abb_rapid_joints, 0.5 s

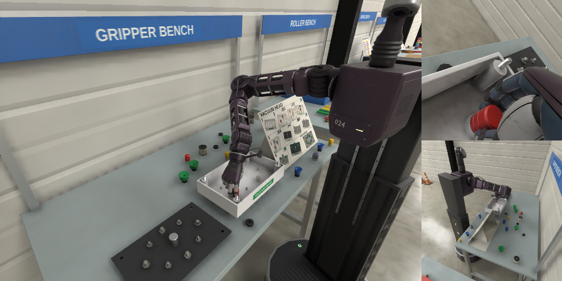R joints 71 65 -108 118 -143 31 -138, 418 -178 73, 1 0 -100, 80 61 1, 17, tips 11 23 104, 22 52 105, 5 52 104, -9 36 47, -18 35 43. Torso joints 746. Base. Camera 794 344 635, -42 -78 -47, -87 49 -3
MoveAbsJ [70.6,65.0,-108.1,117.6,-143.3,31.4,-137.6], vmax, fine, tool0;
g_MoveTo 17.1;
Set_thumb [11.5,22.5,104.2];
Set_index [21.8,52.3,104.7];
Set_middle [5.2,52.2,104.5];
Set_ring [-8.7,35.7,47.4];
Set_little [-18.3,34.7,43.2];
Set_torso [746.4];
Set_base [0.0,0.0,0.0];

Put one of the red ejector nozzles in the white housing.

MoveAbsJ [71.9,65.7,-108.2,119.3,-141.6,32.7,-138.5], vmax, fine, tool0;
g_MoveTo 2.1;
Set_thumb [16.7,55.8,89.4];
Set_index [17.7,36.1,98.3];
Set_middle [4.5,37.0,97.3];
Set_ring [-8.9,35.1,47.0];
Set_little [-18.0,34.7,43.2];
Set_base [0.0,0.1,0.0];
